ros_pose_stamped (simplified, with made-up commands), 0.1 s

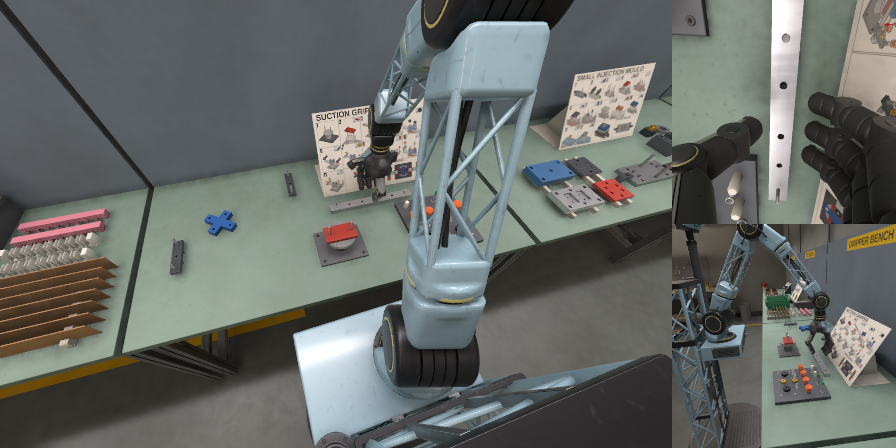R 596 -134 72, -1 1 -100, 100 -3 -1, 42, tips 0 -34 176, 30 31 178, 0 31 178, -30 31 178. Base. Head -17 54. Camera 11 182 756, 56 -17 -81, -29 -96 0
pose: {position: {x: 0.5958, y: -0.1345, z: 0.0721}, orientation: {x: -0.719, y: -0.695, z: -0.001, w: 0.005}}
gripper: {position: 0.0417}
thumb: {thumb_x: 0.0000, thumb_y: -0.0338, thumb_z: 0.1759}
index: {index_x: 0.0303, index_y: 0.0313, index_z: 0.1784}
middle: {middle_x: 0.0000, middle_y: 0.0312, middle_z: 0.1783}
ring: {ring_x: -0.0303, ring_y: 0.0310, ring_z: 0.1783}
base: {forward: 0.0000, left: 0.0000, turn_left: 0.000}
head: {pan: -0.296, tilt: 0.941}

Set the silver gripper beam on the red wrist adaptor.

pose: {position: {x: 0.5949, y: -0.1342, z: 0.0560}, orientation: {x: -0.719, y: -0.695, z: -0.002, w: 0.003}}
gripper: {position: 0.0420}
thumb: {thumb_x: 0.0000, thumb_y: -0.0337, thumb_z: 0.1760}
index: {index_x: 0.0303, index_y: 0.0318, index_z: 0.1786}
middle: {middle_x: 0.0000, middle_y: 0.0318, middle_z: 0.1787}
ring: {ring_x: -0.0303, ring_y: 0.0311, ring_z: 0.1784}
base: {forward: 0.0000, left: 0.0000, turn_left: -0.001}
